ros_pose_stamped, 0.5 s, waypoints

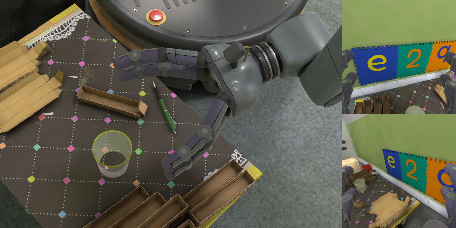R 567 -3 515, 31 94 -12, 94 -32 -9, 151, tips 22 -87 176, 22 87 176, -22 87 176, -22 -87 176. L 352 529 530, 98 6 -17, 6 -100 3, 151, tips 22 88 176, 22 -88 176, -22 -88 176, -22 88 176. Camera 498 853 1205, -23 -41 -88, -93 37 7
right_pose: {position: {x: 0.5675, y: -0.0025, z: 0.5148}, orientation: {x: -0.624, y: -0.411, z: -0.519, w: 0.414}}
right_gripper: {position: 0.1513}
right_thumb: {thumb_x: 0.0221, thumb_y: -0.0874, thumb_z: 0.1760}
right_index: {index_x: 0.0221, index_y: 0.0872, index_z: 0.1761}
right_middle: {middle_x: -0.0221, middle_y: 0.0872, middle_z: 0.1761}
right_ring: {ring_x: -0.0221, ring_y: -0.0872, ring_z: 0.1761}
left_pose: {position: {x: 0.3517, y: 0.5292, z: 0.5305}, orientation: {x: -0.763, y: -0.034, z: -0.645, w: 0.008}}
left_gripper: {position: 0.1513}
left_thumb: {thumb_x: 0.0221, thumb_y: 0.0876, thumb_z: 0.1759}
left_index: {index_x: 0.0221, index_y: -0.0877, index_z: 0.1758}
left_middle: {middle_x: -0.0221, middle_y: -0.0877, middle_z: 0.1758}
left_ring: {ring_x: -0.0221, ring_y: 0.0877, ring_z: 0.1758}

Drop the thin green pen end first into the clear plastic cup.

left_pose: {position: {x: 0.3435, y: 0.5196, z: 0.5165}, orientation: {x: -0.790, y: -0.063, z: -0.610, w: 0.005}}
left_gripper: {position: 0.1311}
left_thumb: {thumb_x: 0.0221, thumb_y: 0.0743, thumb_z: 0.1760}
left_index: {index_x: 0.0221, index_y: -0.0744, index_z: 0.1761}
left_middle: {middle_x: -0.0221, middle_y: -0.0744, middle_z: 0.1761}
left_ring: {ring_x: -0.0221, ring_y: 0.0744, ring_z: 0.1761}
